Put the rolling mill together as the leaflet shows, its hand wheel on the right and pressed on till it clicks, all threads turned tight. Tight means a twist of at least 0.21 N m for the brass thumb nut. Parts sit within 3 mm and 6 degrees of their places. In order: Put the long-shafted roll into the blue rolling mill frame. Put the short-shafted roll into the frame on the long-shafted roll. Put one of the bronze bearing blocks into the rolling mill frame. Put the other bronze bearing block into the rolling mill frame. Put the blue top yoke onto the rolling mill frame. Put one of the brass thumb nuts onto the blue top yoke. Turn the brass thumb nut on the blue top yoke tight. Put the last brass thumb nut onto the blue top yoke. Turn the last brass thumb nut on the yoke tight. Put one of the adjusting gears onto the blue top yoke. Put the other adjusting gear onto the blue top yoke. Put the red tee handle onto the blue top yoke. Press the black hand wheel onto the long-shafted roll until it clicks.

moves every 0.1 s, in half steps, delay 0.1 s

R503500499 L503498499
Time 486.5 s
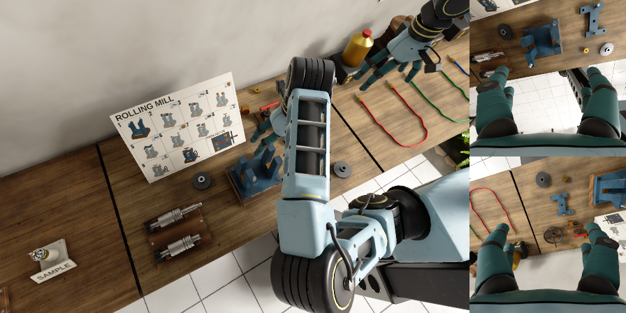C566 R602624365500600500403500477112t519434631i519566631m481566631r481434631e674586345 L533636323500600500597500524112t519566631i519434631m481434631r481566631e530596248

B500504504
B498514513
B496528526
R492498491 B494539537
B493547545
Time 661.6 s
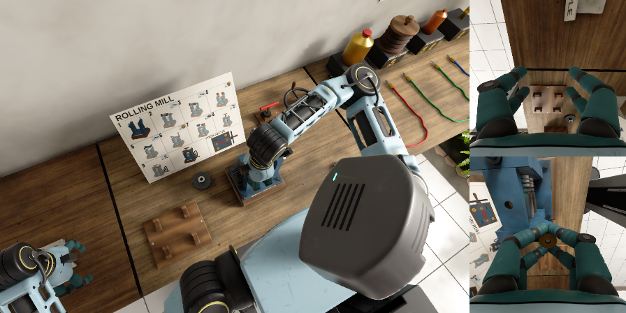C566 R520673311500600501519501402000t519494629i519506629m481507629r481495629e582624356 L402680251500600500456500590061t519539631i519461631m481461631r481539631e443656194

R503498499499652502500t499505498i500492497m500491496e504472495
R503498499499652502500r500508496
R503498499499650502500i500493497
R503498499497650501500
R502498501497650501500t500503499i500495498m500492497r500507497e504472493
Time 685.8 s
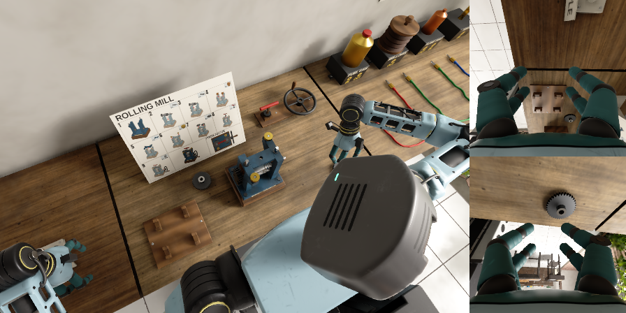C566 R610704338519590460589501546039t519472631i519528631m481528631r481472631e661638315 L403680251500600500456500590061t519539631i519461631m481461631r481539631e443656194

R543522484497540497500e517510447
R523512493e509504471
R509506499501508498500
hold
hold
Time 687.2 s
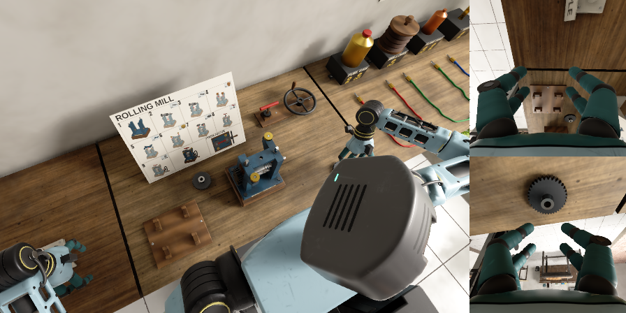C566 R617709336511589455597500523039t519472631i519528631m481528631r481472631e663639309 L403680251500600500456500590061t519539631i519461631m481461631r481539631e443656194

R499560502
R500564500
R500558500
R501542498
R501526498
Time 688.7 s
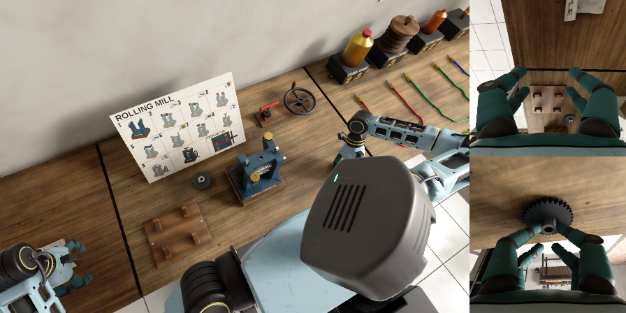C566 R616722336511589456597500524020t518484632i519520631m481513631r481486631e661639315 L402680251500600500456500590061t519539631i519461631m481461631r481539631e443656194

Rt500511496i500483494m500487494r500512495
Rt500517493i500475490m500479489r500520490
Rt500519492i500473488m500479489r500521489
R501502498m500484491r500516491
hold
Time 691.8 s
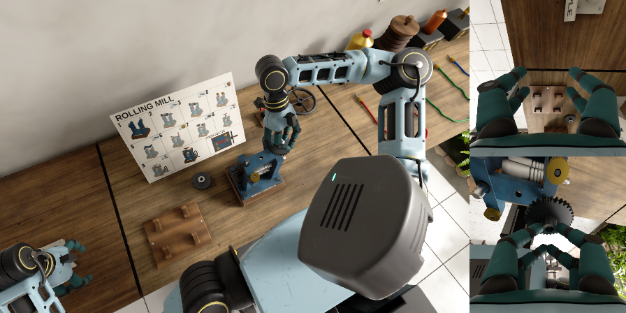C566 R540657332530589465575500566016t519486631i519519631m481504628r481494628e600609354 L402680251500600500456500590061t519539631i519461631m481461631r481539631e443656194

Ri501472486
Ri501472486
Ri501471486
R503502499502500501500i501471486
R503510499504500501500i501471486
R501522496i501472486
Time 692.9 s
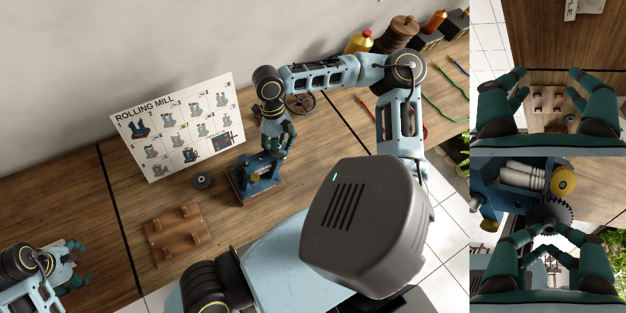C566 R539665331531590468575498566016t518486631i519519631m481504628r481494628e599611355 L402680251500600500456500590061t519539631i519461631m481461631r481539631e443656194

R503516499i501471486
Ri501471486
Ri501472486
Ri501472486
Ri501472486
Rt500515494i501472486
Rt500512496i501478491m500489494r500512494
Rt500504499i500492498m500496498r500504498
Rt500499500i500501500m500501500r500499500
R503502499t500497500i500503500m500503500r500497500
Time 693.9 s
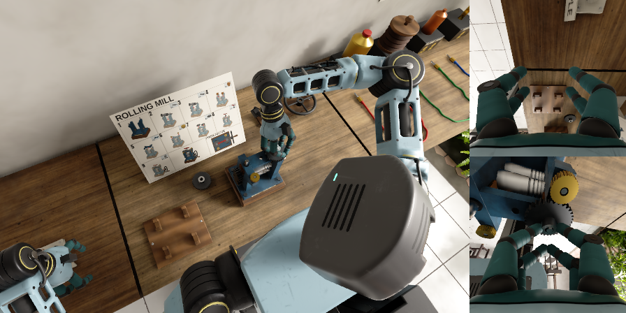C566 R539667331530590468575498566018t518485631i519520632m481505628r481493628e599612355 L402680251500600500456500590061t519539631i519461631m481461631r481539631e443656194

Rt500495499i500505499m500505500r500495500
Rt500488500i500511500m500516502r500486502
Rt501487500i500512499m500516502r500485502
Rt501488500i500511499m500514502
Rt501492500i500503499r500493501
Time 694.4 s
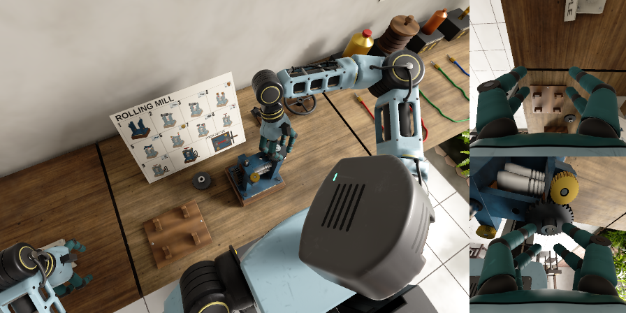C566 R539667331530590468575498566043t519473630i519532631m481521630r481478630e599612355 L402680251500600500456500590061t519539631i519461631m481461631r481539631e443656194

Ri500495500m500505501r500496501
Ri500493501
Rt500503501
Rt500505500
Rt500505500i500497500
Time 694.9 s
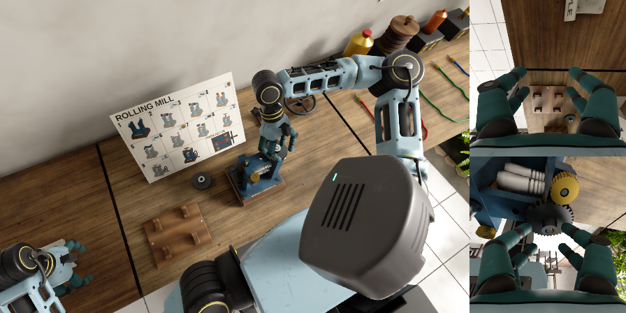C566 R539667331530590468575498566041t519470631i519527631m481526631r481475631e599612355 L402680251500600500456500590061t519539631i519461631m481461631r481539631e443656194

Rt500502500i500496500m500498500r500503500
Rt500507498i500488497m500488497r500512497
R504498501t500513497i500481494m500480494r500520494
R504492501m500483495
R502482501500498500500t500510498i500489496m500493498r500507497
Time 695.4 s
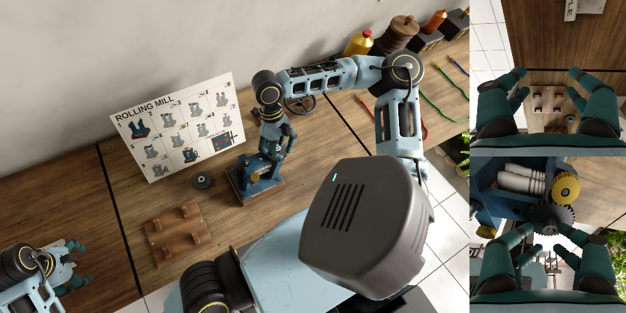C566 R539667331530590468575498566033t519472631i519521630m481510627r481490627e599612355 L402680251500600500456500590061t519539631i519461631m481461631r481539631e443656194

R492470499501488503500t499508498i500493498m500503501r500497501
R478462497501472503500t500497501i500503501m500513504r500486504
R454462494503446505500t500492502i500511503m500518505r500481505
R433466493504422506500t500493502i500512503m500516504e404474480
R416478494504402508500m500510502r500490502e388460464
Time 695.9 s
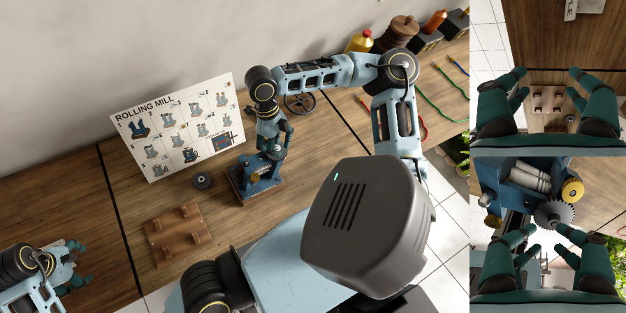C566 R533661331535591477557499582034t519474631i519524631m481524631r481476631e590609354 L402680251500600500456500590061t519539631i519461631m481461631r481539631e443656194

R406488493503388509500i500504500e384454450
R401500493503378511500r500498500e391456442
R399510493500374513500e405470444
R399524495498374514500e418492455
R398540497496374513500e428514468
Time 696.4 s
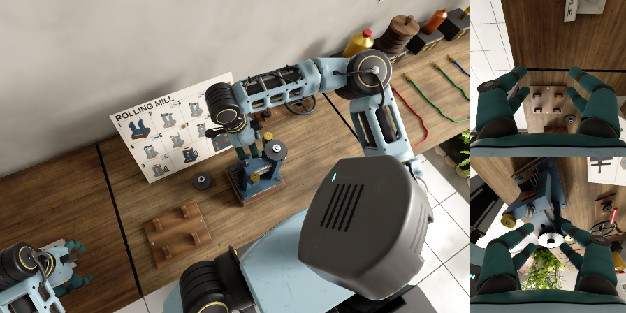C566 R513661331535593508478500598039t519472631i519528631m481528631r481472631e568602343 L402680251500600500456500590061t519539631i519461631m481461631r481539631e443656194

R400560497494376513500e437534480
R402578498494378511500e445548489
R406598497493382510500e451564497
R410616498493386510500e456574500
R415632498491392508500
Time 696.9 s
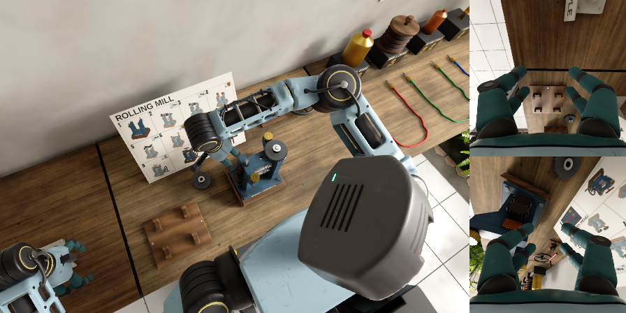C566 R492677331515596524413501549039t519472631i519528631m481528631r481472631e556612341 L402680251500600500456500590061t519539631i519461631m481461631r481539631e443656194

R418642499492396506500
R425638499492406504500
R435626500492416504500
R452598499494436504500
R468568500497454503500
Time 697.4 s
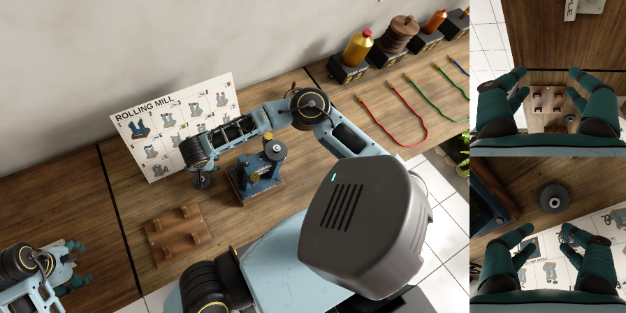C566 R476703331499598522401501488039t519472631i519528631m481528631r481472631e549629339 L402680251500600500456500590061t519539631i519461631m481461631r481539631e443656194

R484538499497474503500
R494518500
hold
hold
hold
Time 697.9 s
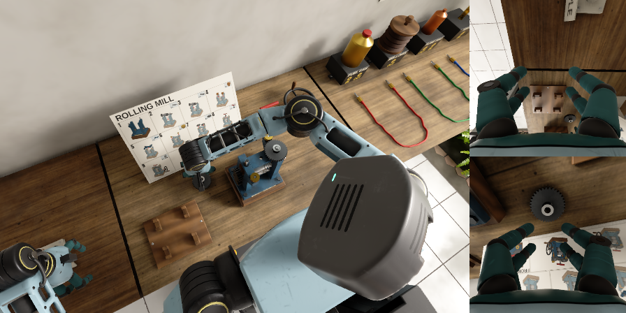C566 R474708331495598520403500477039t519472631i519528631m481528631r481472631e548633338 L402680251500600500456500590061t519539631i519461631m481461631r481539631e443656194

hold
hold
hold
R504498499
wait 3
R503510499
R503524497e496510494
R503546497e490518491
R503560497500498500500
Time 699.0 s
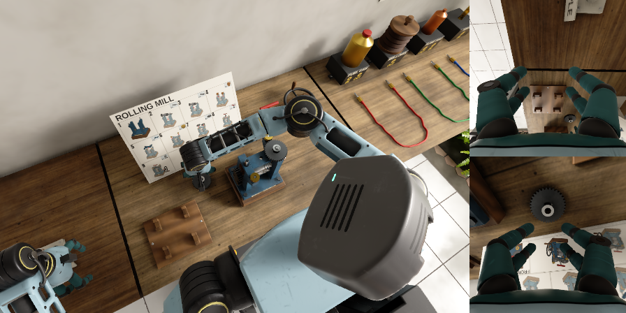C566 R474711331495598520403500477039t519472631i519528631m481528631r481472631e548634338 L402680251500600500456500590061t519539631i519461631m481461631r481539631e443656194

R504564499
R504558499
R504542499
R503528499
R503514499
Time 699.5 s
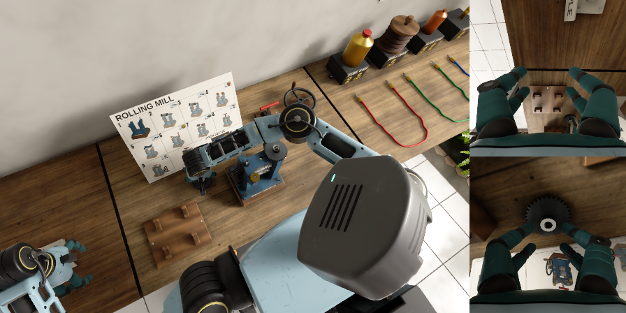C566 R474722331495598520403500476039t519472631i519528631m481528631r481472631e546640336 L402680251500600500456500590061t519539631i519461631m481461631r481539631e443656194

hold
hold
Rt500512500i500488500m500487500r500512500
hold
Rt500512500i500488500m500487499r500512500
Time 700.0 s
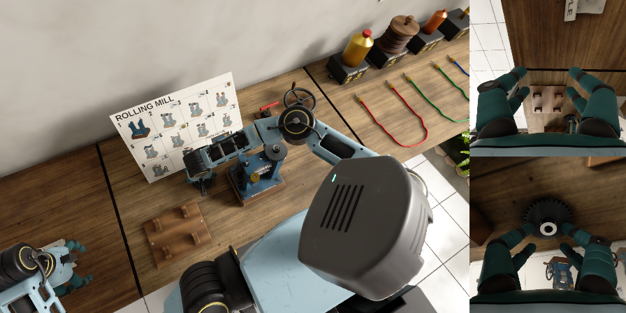C566 R474723331495598520403500476030t518477631i519524631m481523632r481477631e546640336 L402680251500600500456500590061t519539631i519461631m481461631r481539631e443656194

Ri500490500r500508500
Rt500500499i500501500m500494500
Rt500502499i500498499m500498500
Rt500508497i500489496m500491496r500509496
Rt500515495i500479492m500483492r500517492
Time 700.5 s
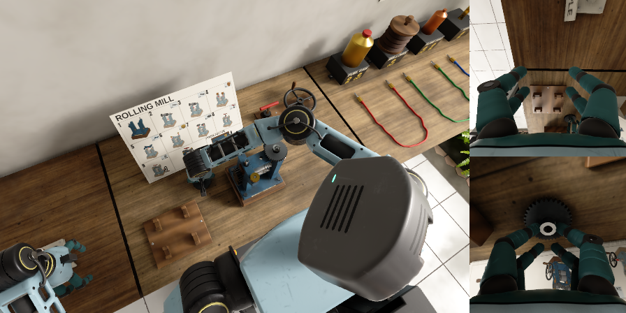C566 R474723331495598520403500476019t518483631i519519631m481512631r481487631e546640336 L402680251500600500456500590061t519539631i519461631m481461631r481539631e443656194

Rt500518492i500473487m500478487r500522487
Rm500483491r500517491
Rt500517493i500473488r500516491
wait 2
R503494499
R504486499
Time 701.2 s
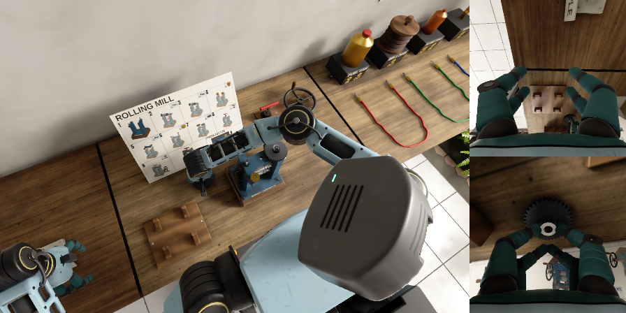C566 R474723331495598520403500476016t518485630i519517631m481505628r481494628e546640336 L402680251500600500456500590061t519539631i519461631m481461631r481539631e443656194

R509464499502498501500
R514438496502494501500t500515494i500476489m500487493r500513493
R527406494500486500500t500517493i500473487m500485491r500516491e525438527
R538378493500480500500
R549358493500474500500
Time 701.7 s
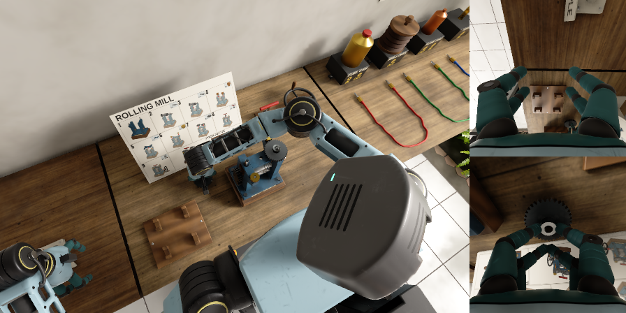C566 R477710330493598520405500470016t518485630i519517631m481505628r481494628e551631341 L402680251500600500456500590061t519539631i519461631m481461631r481539631e443656194

R557346491501470498500
R562342490499466497500e568414530
R564340489499464497500e572420525
R566342490499464497500e574426519
R569346489501462498500e577434516
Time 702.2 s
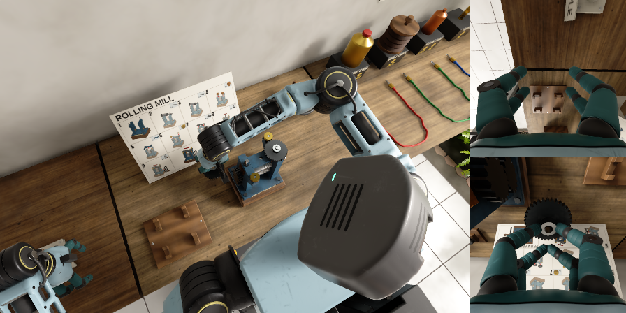C566 R489679329489598518414499449016t518485630i519518631m481505628r481494628e565615348 L402680251500600500456500590061t519539631i519461631m481461631r481539631e443656194

R580362488501456498500e583446516
R588384486501450498500e589460518
R592420488499448497500e590480521
R588452488499452497500e582496520
R570482491499462497500e562506516
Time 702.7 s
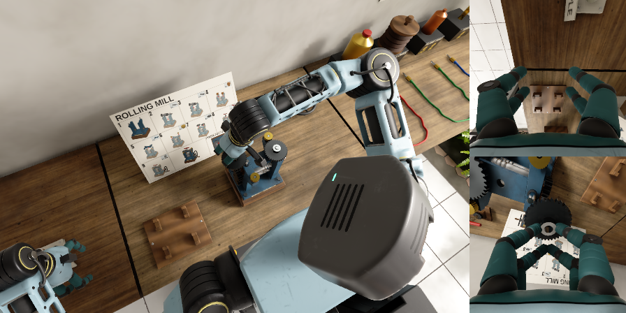C566 R505658326483598514435500424016t518485630i519518631m481505628r481494628e583607352 L402680251500600500456500590061t519539631i519461631m481461631r481539631e443656194

R551498493499472497500
R529504495
hold
hold
hold
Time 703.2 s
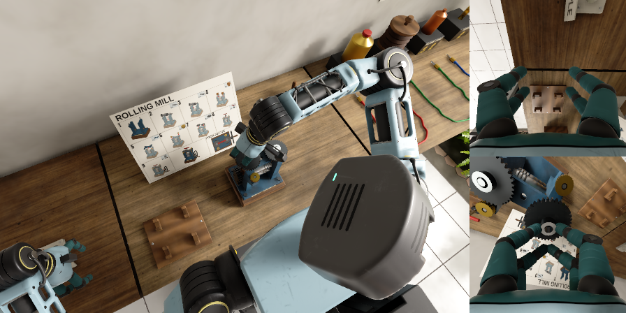C566 R511659325482598512445500417016t518485630i519518631m481505628r481494628e589608353 L402680251500600500456500590061t519539631i519461631m481461631r481539631e443656194

R504506499498500499500
R506514502496500499500
R508524502
R506532502496500499500
R506538500
R505542497
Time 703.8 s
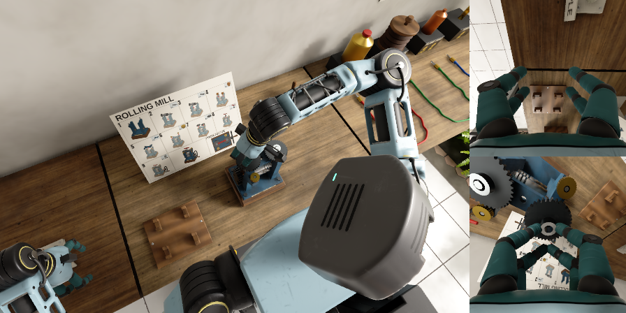C566 R511663326483598510445499417016t518485630i519517631m481505628r481494628e589611354 L402680251500600500456500590061t519539631i519461631m481461631r481539631e443656194

R504536499
R504526499
hold
hold
hold
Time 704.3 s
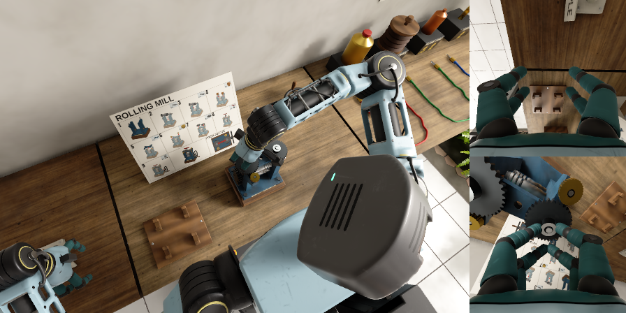C566 R511668326483598509445498417016t518485630i519518631m481505628r481494628e589614355 L402680251500600500456500590061t519539631i519461631m481461631r481539631e443656194

hold
R507504498t500512496i500479491m500488494r500512494
Rt500504499i500493498m500496498r500504498
Rt500499500i500501500m500501500r500499500
Rt500497500i500503500m500503500r500497500
Rt500495500i500505500m500505500r500495500
Rt501488501i500510500m500515502r500486502
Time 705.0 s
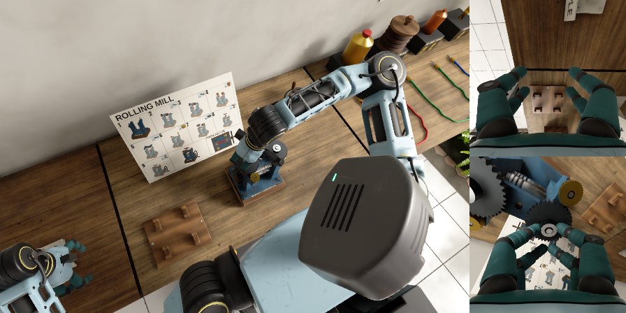C566 R512668326483598509445498417021t518483630i519520631m481508628r481491628e589614355 L402680251500600500456500590061t519539631i519461631m481461631r481539631e443656194

Rt501486501i500511500m500516503r500485503
Rt501487501i500511500m500514502r500487502
Rt501490500m500508501r500492501
Rt500493500i500505499
Rt500499500i500498500
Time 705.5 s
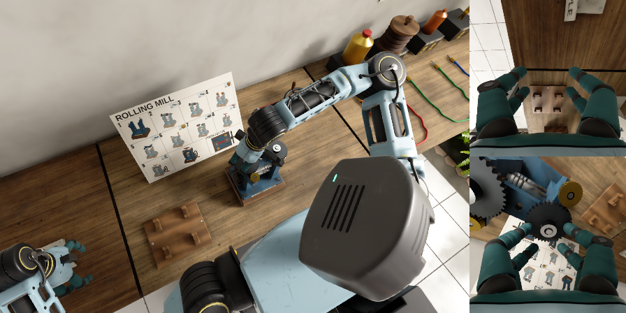C566 R512669326484598509445499417047t519468631i519532631m481524631r481475631e589614355 L402680251500600500456500590061t519539631i519461631m481461631r481539631e443656194

R502496501t500500501i500496500m500502500
R504486501t500499501
R506472508500496500500t500499500i500496500
R510462520500492500500t500503500i500497500m500496500r500504500
R519458546499482497500t500511498i500488498m500486497r500513497e535494501
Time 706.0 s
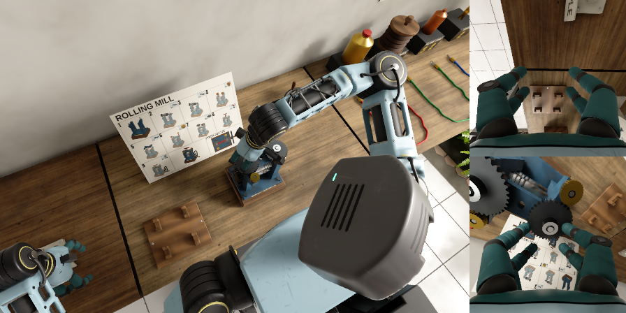C566 R512665327483598509446498416043t519468631i519528631m481526631r481475631e591613355 L402680251500600500456500590061t519539631i519461631m481461631r481539631e443656194

R531464573499472496500t500505500i500498500m500500501r500499500e549504503
R541480601498458493500t500503499i500495499m500498499r500501499e561518507
R551498623499450491500t500499501i500504501m500507501r500492501e565530508
R555520637499444489500r500495501
R556536640499444489500
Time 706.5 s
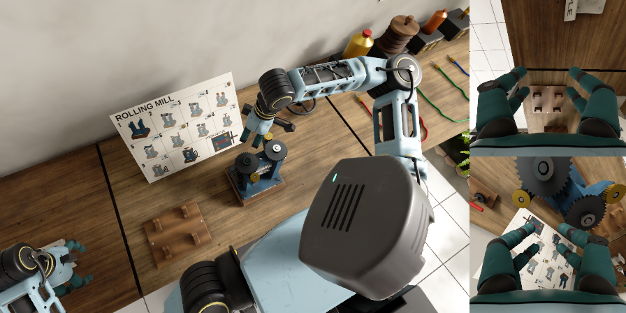C566 R519662347486599503472499404034t519474631i519524631m481524630r481476630e602617356 L402680251500600500456500590061t519539631i519461631m481461631r481539631e443656194

R555552637500444487500
R554566633502446488500
R553578628504448489500
R550586625503448490500
R551592623505450491500e501536504
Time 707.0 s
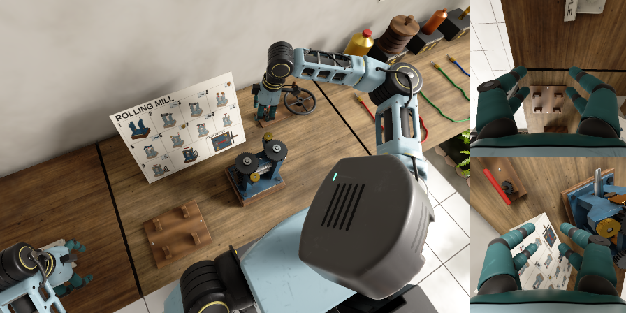C566 R530675374494600498509499400036t519474631i519526631m481525631r481474631e608626357 L402680251500600500456500590061t519539631i519461631m481461631r481539631e443656194

R549592621505450491500e492532504
R546584611507456492500
R539572594506462494500
R530556571506470496500
R522538549506478496500
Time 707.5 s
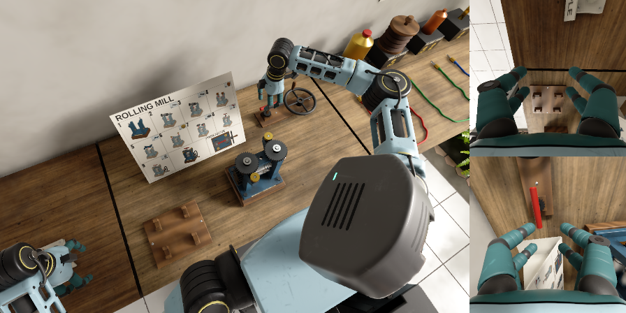C566 R538691395499600498539499408036t519474631i519526631m481525631r481474631e605632358 L402680251500600500456500590061t519539631i519461631m481461631r481539631e443656194

R514522528
R506510513
hold
hold
hold
R503508499t500504500i500496500m500497500r500504500
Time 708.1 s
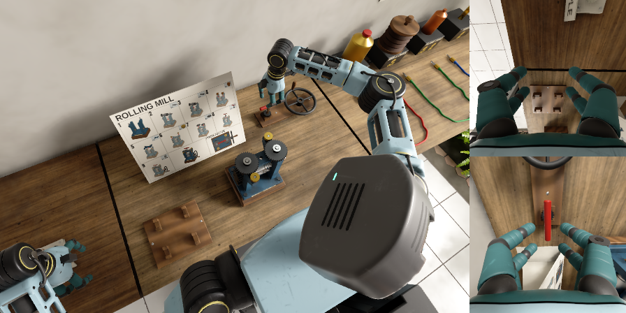C566 R540694399501600500544500410036t519474631i519526631m481525631r481474631e604633358 L402680251500600500456500590061t519539631i519461631m481461631r481539631e443656194

R500518500t500504499i500495499m500495499r500505499
R500534500501500503500t500503500i500497500m500497500r500503500
R500546500t500505499i500494499m500494499r500506499
R502550501t499500500i500501500m500501500r500499500
R503546499i500500501m500501501r500499501
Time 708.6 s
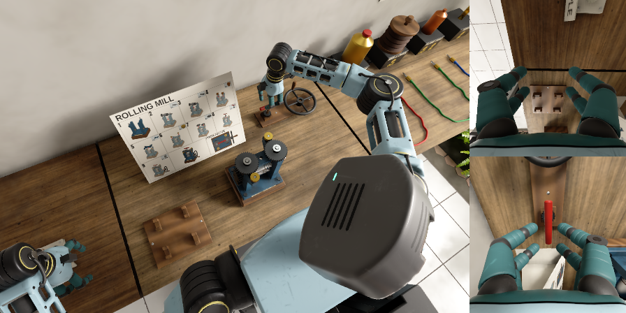C566 R539700399500600501544500410025t519479631i519521630m481520630r481480630e604636358 L402680251500600500456500590061t519539631i519461631m481461631r481539631e443656194

R503534499t500498501r500498501
R503522499
hold
hold
hold
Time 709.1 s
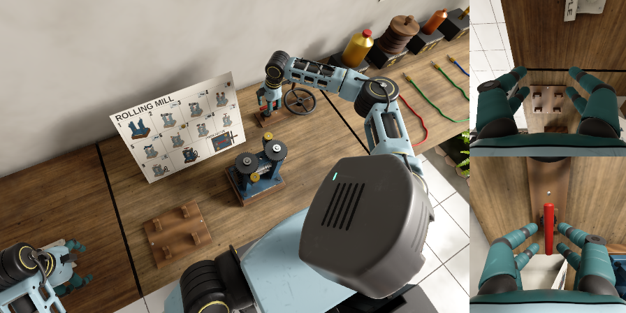C566 R539706399500600501544501410028t519477632i519522631m481522631r481478631e603639358 L402680251500600500456500590061t519539631i519461631m481461631r481539631e443656194

Rt500506500i500494500m500495500r500505500
hold
Rt500506500i500494500m500495500r500506500
Rt500506500i500494500m500495500r500506500
Rt500506500i500494500m500495500r500505500
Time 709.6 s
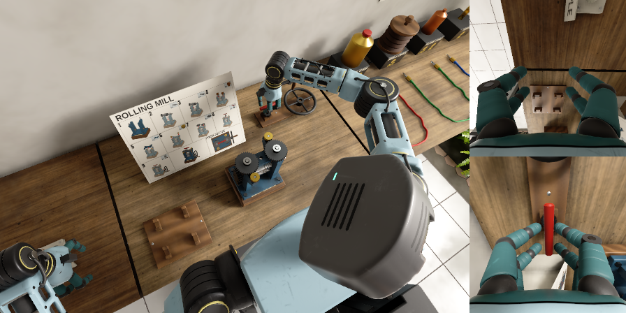C566 R539706399500600501544501410015t519485632i519516632m481517631r481484631e603639358 L402680251500600500456500590061t519539631i519461631m481461631r481539631e443656194

Rt500506500i500494500m500495500r500506500
Rt500501499i500499499m500495500r500506500
R503500499t500503499i500496499m500498500r500502500
Rt500507497i500488495m500491496r500508496
Rt500512495i500481492m500484493r500515493
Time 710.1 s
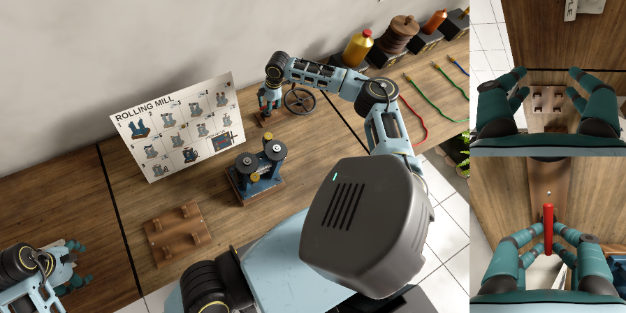C566 R539706399500600501544501410010t519488631i519514632m481514632r481488632e603639358 L402680251500600500456500590061t519539631i519461631m481461631r481539631e443656194

Rt500515493i500477489m500480490r500519490
hold
Rt500514494
Ri500479490
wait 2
R503494499
R503486499
R503474499
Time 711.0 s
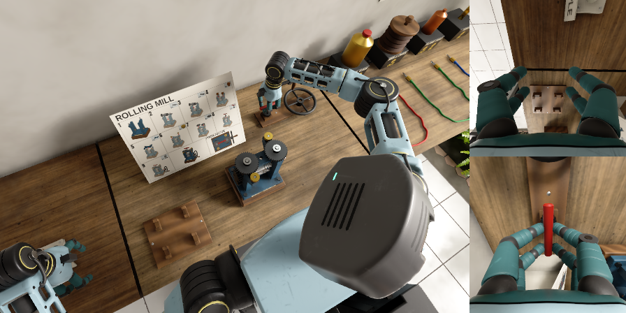C566 R539706399500600501544501410007t519489631i519513632m481513631r481489631e604638358 L402680251500600500456500590061t519539631i519461631m481461631r481539631e443656194

R501460496e499480502
R499440489e506472500
R497422476e509462499
R493406451
R489396429498500499500
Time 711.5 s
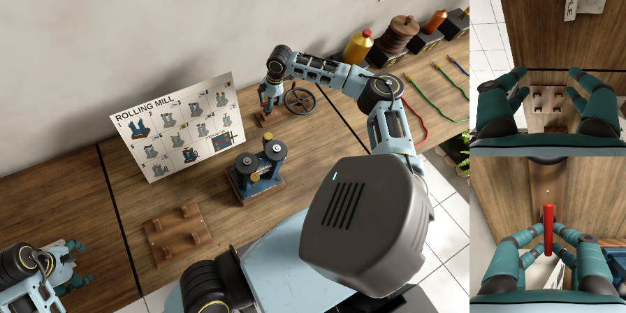C566 R539695397499600501544501410007t519489631i519513632m481513631r481489631e606633358 L402680251500600500456500590061t519539631i519461631m481461631r481539631e443656194

R484386407
R479382390
R478380379e504448493
R477380375e496446492
R478378373e483444493
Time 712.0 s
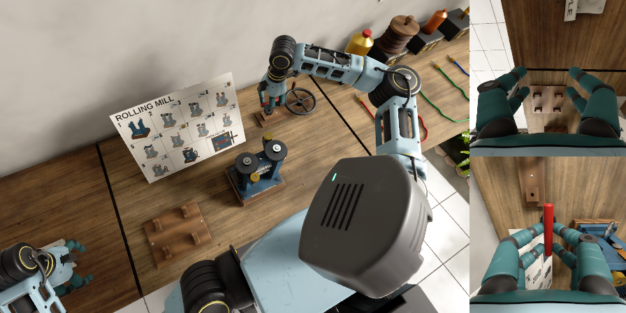C566 R534672378499600501543501410007t519489631i519513632m481513631r481489631e609623357 L402680251500600500456500590061t519539631i519461631m481461631r481539631e443656194

R476382372e478444491
R475390370e468444490
R474406366e459446489
R474434359496500499500e455456490
R474464357e451464490
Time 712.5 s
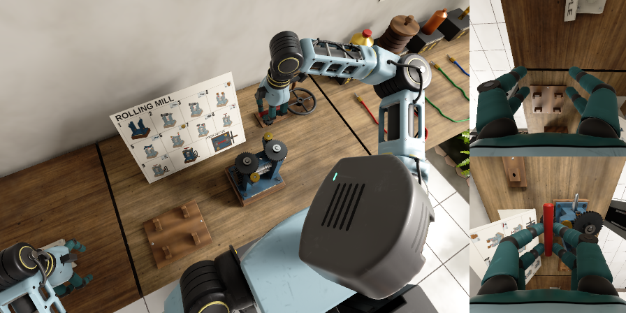C566 R529650352500600501543501410007t519489631i519513632m481513631r481489631e603612355 L402680251500600500456500590061t519539631i519461631m481461631r481539631e443656194

R477496371e452476493
R481518391e456486494
R487528424
R494528454
R499518477t500512495i500478489
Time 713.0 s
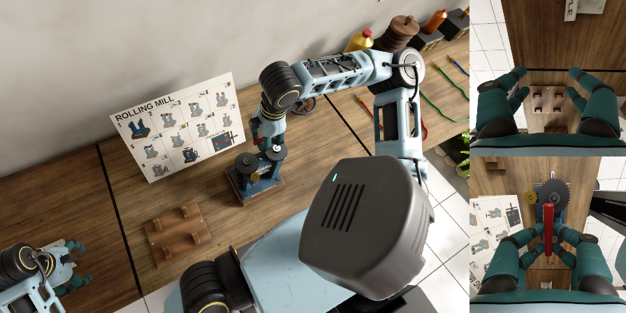C566 R524651329500600501543501410007t519489631i519513632m481513631r481489631e595609354 L402680251500600500456500590061t519539631i519461631m481461631r481539631e443656194

R501510490
hold
hold
hold
R503504499
R503512499501498498500
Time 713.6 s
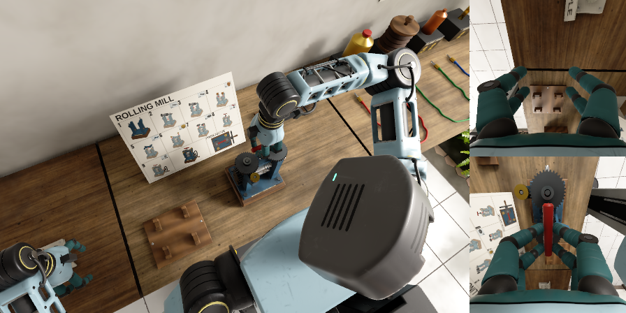C566 R524653328500600500543500410007t519489631i519513632m481513631r481489631e595609354 L402680251500600500456500590061t519539631i519461631m481461631r481539631e443656194

R503520499
R503522497
R503518497
R503512497
R503506499
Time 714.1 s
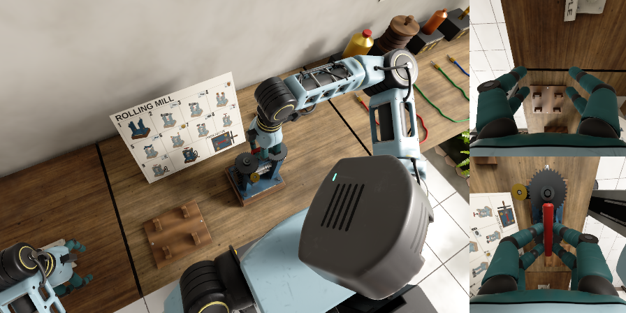C566 R523657327501600500544500410007t519489631i519513632m481513631r481489631e594611355 L402680251500600500456500590061t519539631i519461631m481461631r481539631e443656194

hold
R503500499
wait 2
R504504499
R504508499
R503512499
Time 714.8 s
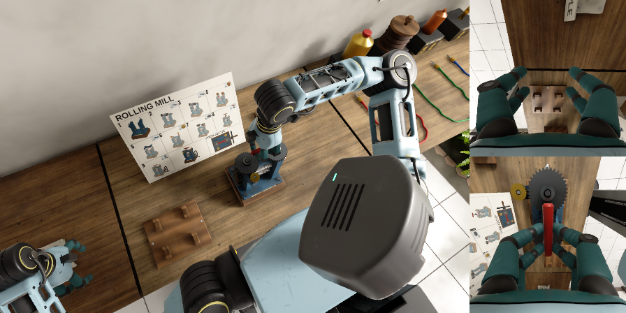C566 R524658327501600500544500410007t519489631i519513632m481513631r481489631e594612355 L402680251500600500456500590061t519539631i519461631m481461631r481539631e443656194

R503512499
R503510499
hold
hold
hold
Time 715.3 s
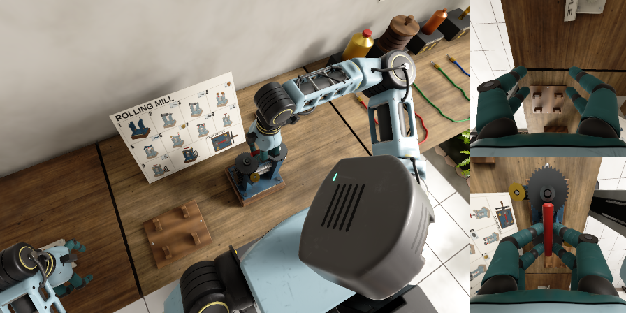C566 R523659327501600500544500410007t519489631i519512631m481513631r481489631e594612355 L402680251500600500456500590061t519539631i519461631m481461631r481539631e443656194

Rt500506498i500489496m500490496r500509497
Rt500501500i500501500m500501500r500500501
Rt500498500i500502500m500502500r500498500
Rt500496500i500504500m500504500r500496500
Rt500492499i500507499m500507500r500492499
Rt500493500m500506500
